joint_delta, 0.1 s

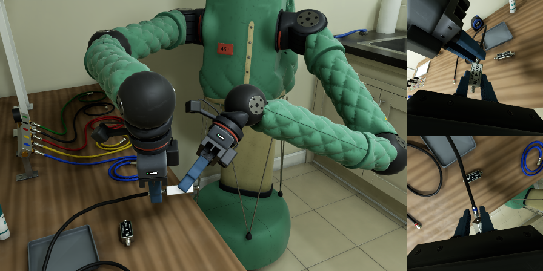R joints 93 4 -86 47 -87 107 108, 966 61 138, -21 -11 -97, -87 -44 24, 22. L joints 56 33 -45 104 -137 67 -27, 932 106 138, 73 -38 -57, -68 -35 -64, 24. Torso joints 554. Camera 1457 337 534, -84 -30 -45, -33 94 -1

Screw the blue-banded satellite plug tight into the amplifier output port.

R496568513634462384559500 L526470547412715599538476 T499
